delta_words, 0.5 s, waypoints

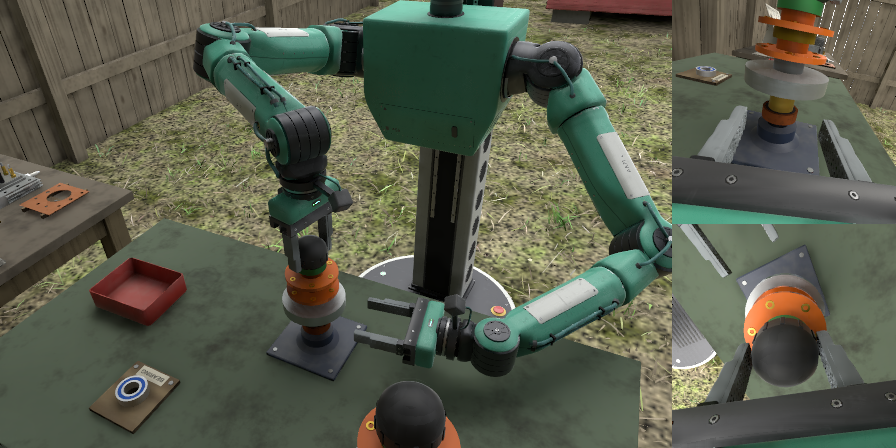R -64 506 654, 1 100 0, -66 1 -75, 62. L 28 630 621, -94 0 33, 33 0 94, 70. Base. Camera 715, -2 57 82, 100 4 0

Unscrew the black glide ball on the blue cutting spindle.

R away 1 ccw 55 close 15 L right 0 B500500500
